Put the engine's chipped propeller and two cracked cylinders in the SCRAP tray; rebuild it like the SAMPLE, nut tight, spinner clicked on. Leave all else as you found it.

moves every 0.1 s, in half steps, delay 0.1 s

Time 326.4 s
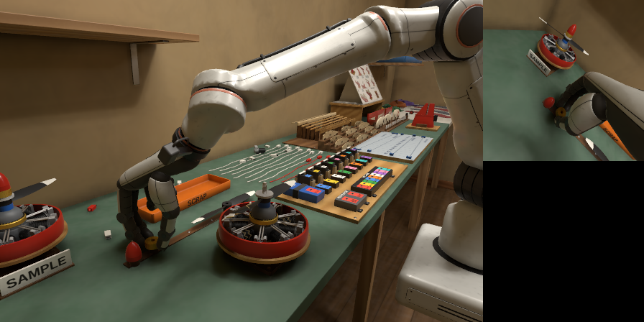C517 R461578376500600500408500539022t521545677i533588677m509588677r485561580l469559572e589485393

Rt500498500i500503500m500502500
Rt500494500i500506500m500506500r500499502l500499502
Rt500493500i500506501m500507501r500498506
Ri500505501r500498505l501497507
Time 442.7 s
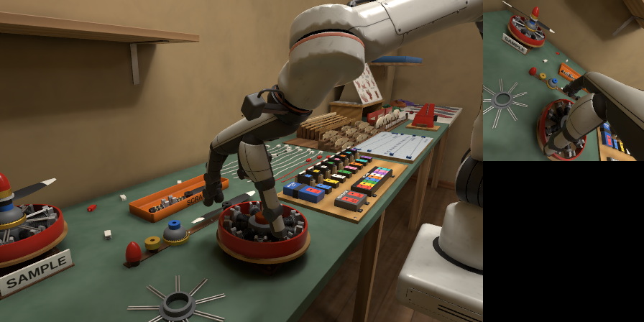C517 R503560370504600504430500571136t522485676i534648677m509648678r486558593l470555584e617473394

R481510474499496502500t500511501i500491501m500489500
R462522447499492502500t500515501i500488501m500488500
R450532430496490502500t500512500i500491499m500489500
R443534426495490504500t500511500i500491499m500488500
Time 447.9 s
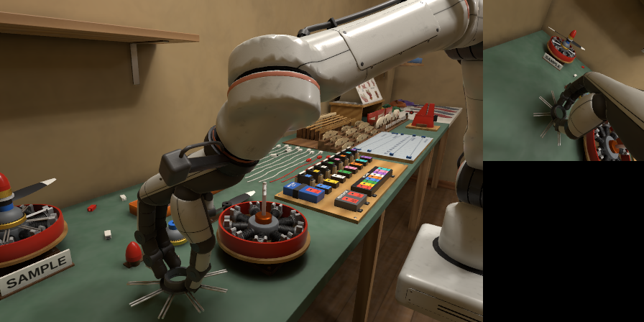C517 R482567342500600500421500562034t521538676i534594678m508594678r486560580l469560572e597484380

R554424563503502499500
R556430564503502499500
R556432564504502498500
R556430564504502498500
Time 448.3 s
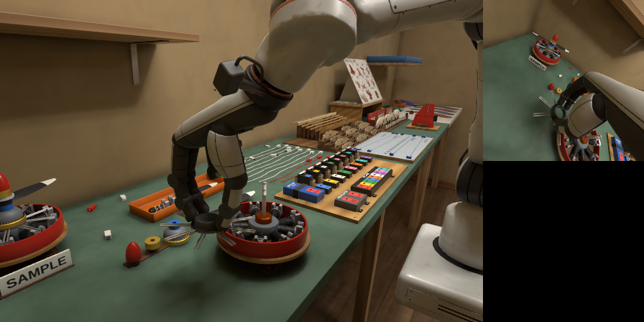C517 R493551355499600501422499563034t521538676i534594678m508594678r486560580l469560572e611475389

R556430564504502498500
R558430565
R556438564504502498500
R554450563506502499500
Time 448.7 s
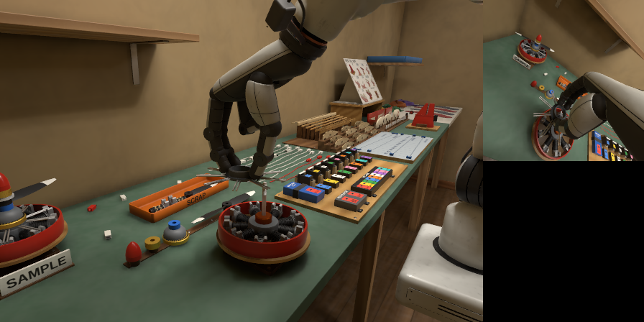C517 R505536369499600503423498563034t521538676i534594678m508594678r486560580l469560572e625471398

R541498548
R526546531
R512562515501502498500
R505548503
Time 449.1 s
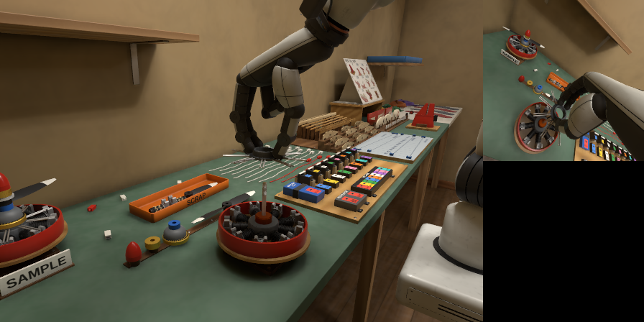C517 R513535379499600504423496564034t521538676i534594678m508594678r486560580l469560572e635470404

R502526501
R502508501
hold
hold
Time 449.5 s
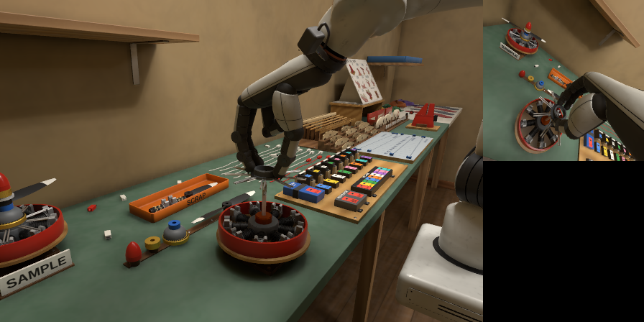C517 R514542380499600505424496564034t521538676i534594678m508594678r486560580l469560572e635470404

hold
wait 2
R502534501
R500568500498498499500
R498580499
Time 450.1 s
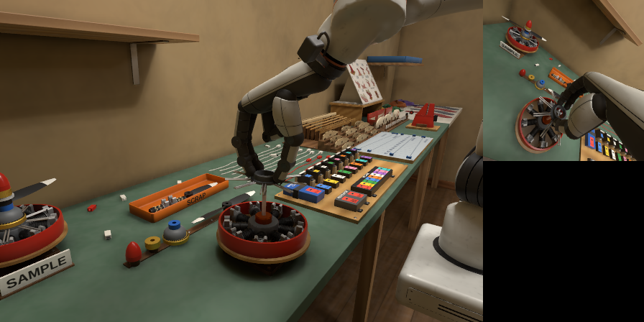C517 R514547379500600505423497564034t521538676i534594678m508594678r486560580l469560572e635470403

R500570500
R502552501
R502538501
R502526501
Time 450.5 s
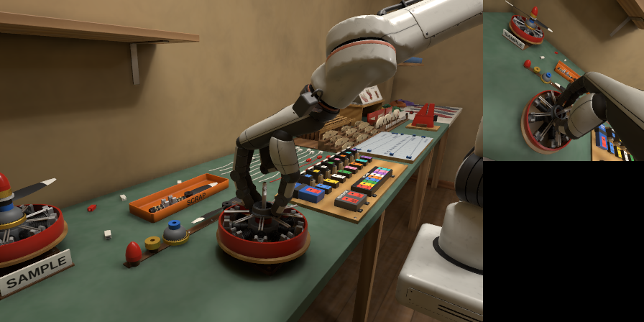C517 R513561379500600504423497564034t521538676i534594678m508594678r485560580l469560572e632470402

R502522501
R502512501
hold
hold
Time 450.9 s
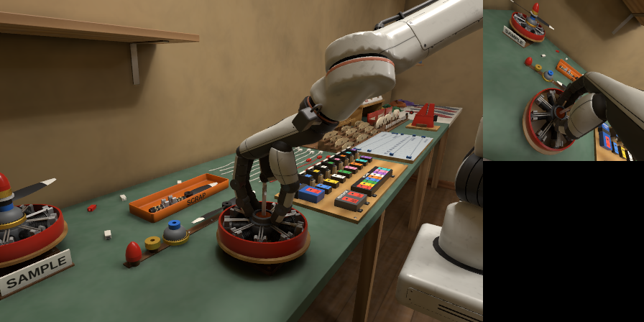C517 R513564379500600504423497564034t521538676i534593677m508593677r485560580l469560572e631470401

Rt501506499i499497499m500498499
Rt500501500i500500501m500499500
Rt500499500i500501500m500501500
Rt500499500i500502500m500502501
Rt500498499i500502499m500503500
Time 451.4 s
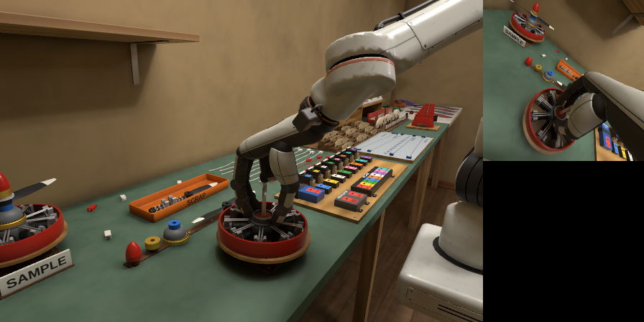C517 R513564379500600504423497564037t521536676i534595678m508594677r485560580l469560572e631470401

Rt500497500i500503500m500504501
Rt500491500i500509500m500512500r500499502l501497503
Rt500490501i500511501m500517501r500497509l500498504
Rm501514501l501497508
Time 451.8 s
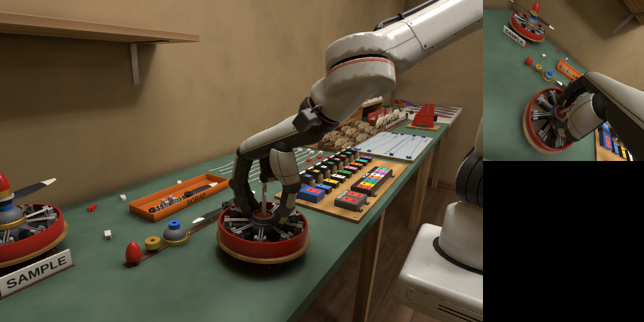C517 R513564379500600504423497564046t521532676i534600678m508598677r486560580l469559573e631470401

Rm501504500r500499504l501499505
Rm500498500r500500503
Rm500497500r500500503l501500502
R502486501l500500502
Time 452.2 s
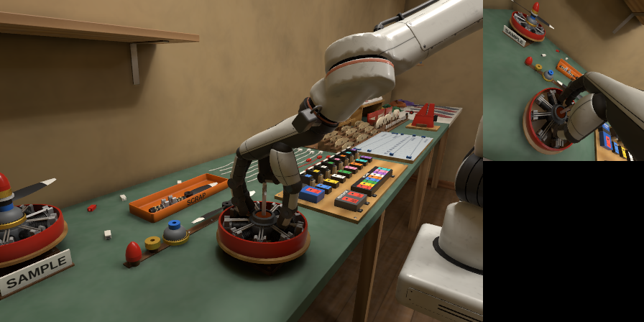C517 R513565379500600504423497564063t521525677i534607678m509610678r486557589l469556580e631470401

R502464501r500500503l500500502
R502436501r500500503l500500503
R502416501
R491410504
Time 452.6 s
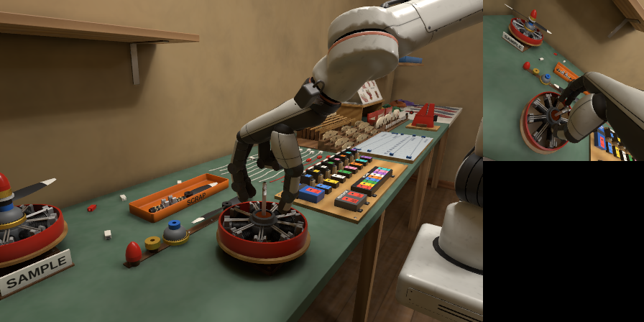C517 R513557379500600504423497564062t521525677i534607678m509608678r486557593l469556583e633470402

R476410508l501499501
R454450513498498499500
R430506520l501500500
R417556523498498499500
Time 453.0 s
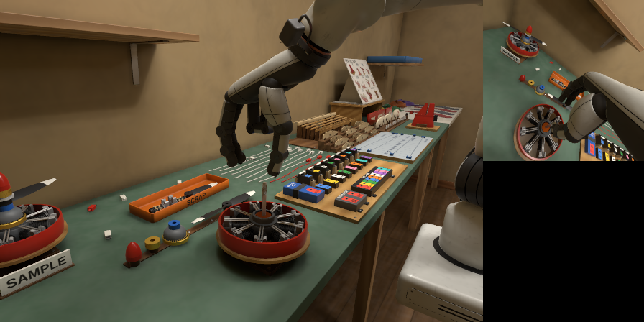C517 R508540380500600503423497563062t521525677i534607678m509608678r486557594l470555585e631470402

R415570522497498501500
R417572523
R417572525498498503500
R421568523
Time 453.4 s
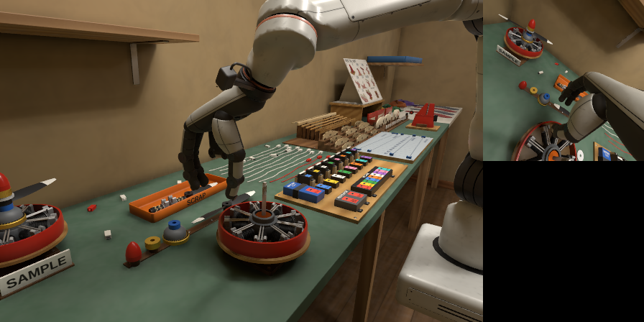C517 R488555385502600502422500562062t521525677i534607678m509608678r486557594l470556585e615473398

R421568523498498503500
R434562517
R459556512498500503500
R481538507
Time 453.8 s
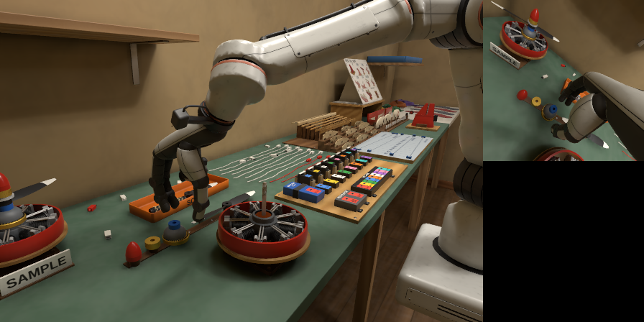C517 R473568389502600501421501561062t521525677i534608678m509608678r486557594l470556585e599479396

R496518502
R500502500
hold
hold
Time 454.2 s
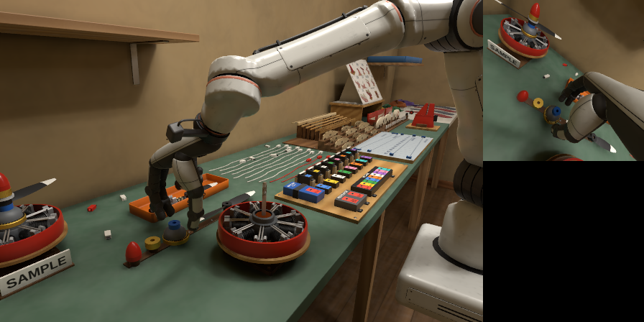C517 R470573390501600500421500561062t521525677i534608678m509608678r486557594l470556585e596481395

hold
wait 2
R499514490
R496528483
R499530487
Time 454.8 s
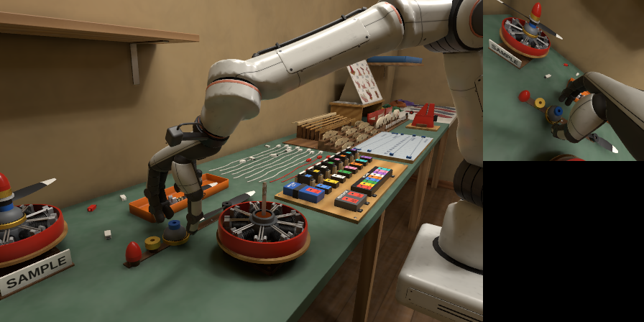C517 R470574389500600500421500561062t521525677i534608678m509608678r486557594l470556585e595481395

R500522496
R503518499499500502500
R502518501
R503510502
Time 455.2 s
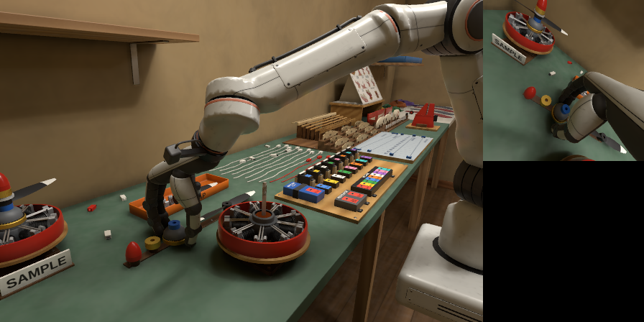C517 R469581387500600500421500561062t521525677i534607678m509608678r486557594l470556585e593482394

Ri500501500
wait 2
R503502502t500506500i500494500m500495500
R503500502t500511500i500489500m500489500
Rt500504500i500498500m500499500
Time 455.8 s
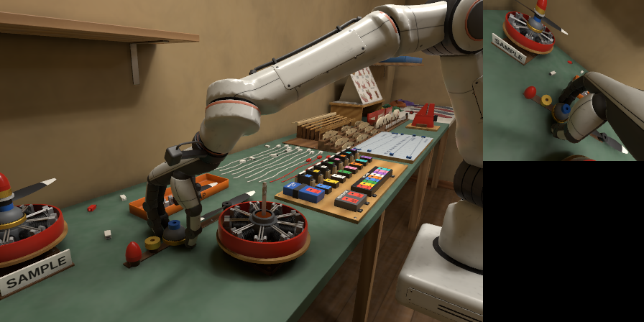C517 R469581387500600500421500561060t521525677i534607678m509607678r486557594l470556585e593482394

Rt501508498i499497499m500498499r500500497l500500498
R502500501t501511498i499496499m500497499r500500496l501500496
Rm500495499r500500496
R503498499i500495499r500500496l501501496
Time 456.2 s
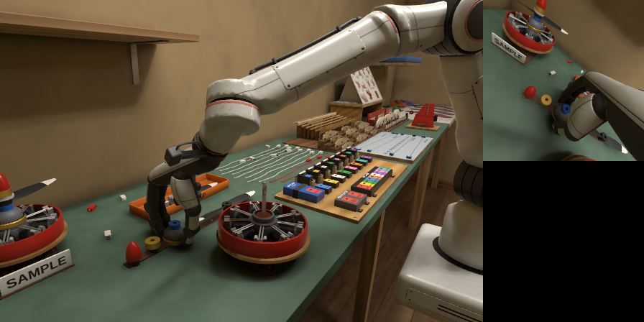C517 R470581387500600500421500561048t522533676i533601678m509602677r486557591l470556582e593482394

R503496499i500494499m500495499r500500496l501501496
R502492501r500501496
R502488501t500509498i499495499r500501496l500501497
R502482501
